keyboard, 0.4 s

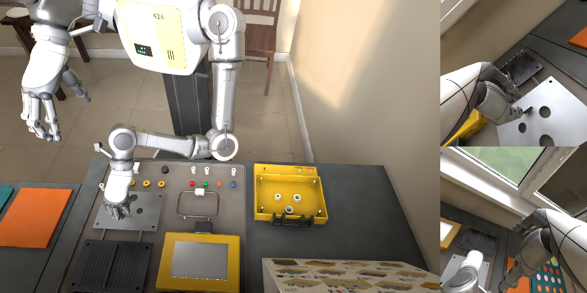R -321 394 412, 0 100 0, -30 0 -95, 104, tips 9 -10 133, 25 112 135, 7 113 135, -11 113 131. L -307 752 378, -1 100 0, 14 1 99, 16, tips 16 -34 134, 26 -67 135, 7 -67 135, -11 -43 71. Base. Camera 836, 0 77 64, 100 0 0

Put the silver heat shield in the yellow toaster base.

R> d1 L> a2 f7 x1
